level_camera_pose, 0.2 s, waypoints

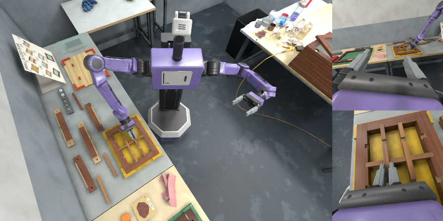R -190 1141 376, 38 71 -59, -83 -2 -55, 13. L 456 834 456, -86 7 -50, -46 30 83, 94. Base. Camera 1179, 3 89 46, 100 -3 0
R453785344538571441417498445013 L614709364414507450454530583094 B500500500

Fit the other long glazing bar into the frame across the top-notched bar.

R452787344540572443418500443000 L615709364414507450454530583094 B500500501
